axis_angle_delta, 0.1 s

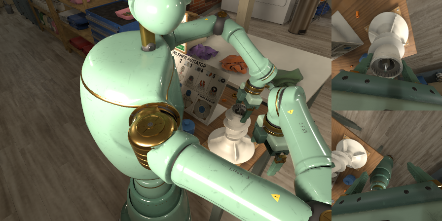R 369 -182 309, 0 0 -100, 0 -100 0, 110. L 404 80 231, -20 0 -98, -1 -100 0, 75. Base. Camera 72 -526 850, 2 73 -68, 100 -7 -5

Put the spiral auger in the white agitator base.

right position: 0.0 -0.1 0.0
left position: 0.0 -0.1 -1.9; rotation: -0.97 -0.22 0.03 0.2; gripper: 6.5
base: 0.0 0.0 0.0
